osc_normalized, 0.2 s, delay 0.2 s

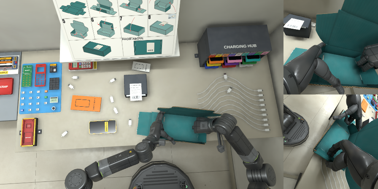R 464 -191 869, -4 -33 -94, 13 93 -33, 21, tips 15 26 124, 24 61 125, 6 62 125, -10 41 62, -22 40 56. L 491 -26 866, 4 -77 -64, -98 -15 12, 96, tips 21 36 109, 22 -140 100, 7 -145 111, -9 -33 67, -20 -33 63. Base. Camera 421 124 1984, 22 -1 -98, -6 -100 0

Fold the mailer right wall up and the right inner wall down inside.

[0.000, 0.000, 0.000, 0.000, 0.000, 0.000, 0.92, 0.006, 0.008, -0.001, 0.000, -0.007, 0.001, 0.000, -0.006, -0.005, 0.000, 0.000, 0.000, 0.000, 0.000, 0.000, 0.000, 0.000, 0.000, 0.000, 0.000, 0.000, -1.00, 0.000, 0.000, 0.000, 0.026, 0.017, 0.010, 0.020, -0.030, -0.029, 0.000, 0.000, 0.000, 0.000, 0.000, 0.000, 0.000, 0.000, 0.000]
